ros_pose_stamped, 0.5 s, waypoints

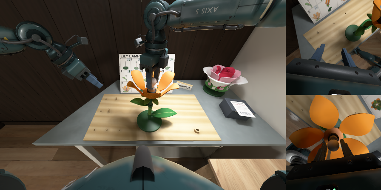R 437 -39 291, 0 0 -100, 82 -57 0, 44. L 462 205 277, 30 -36 -89, -77 -64 0, 55. Base. Head 0 42. Camera 113 0 513, 74 0 -67, 0 -100 0
right_pose: {position: {x: 0.4367, y: -0.0391, z: 0.2913}, orientation: {x: 0.886, y: 0.463, z: -0.002, w: 0.001}}
right_gripper: {position: 0.0439}
left_pose: {position: {x: 0.4622, y: 0.2053, z: 0.2774}, orientation: {x: 0.880, y: -0.410, z: 0.216, w: 0.101}}
left_gripper: {position: 0.0552}
base: {forward: 0.0000, left: 0.0000, turn_left: 0.000}
head: {pan: 0.001, tilt: 0.732}

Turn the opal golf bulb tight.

right_pose: {position: {x: 0.4388, y: -0.0403, z: 0.2909}, orientation: {x: 0.472, y: 0.882, z: -0.001, w: 0.002}}
left_pose: {position: {x: 0.4625, y: 0.2049, z: 0.2773}, orientation: {x: 0.880, y: -0.410, z: 0.216, w: 0.101}}
base: {forward: -0.0001, left: 0.0001, turn_left: 0.000}
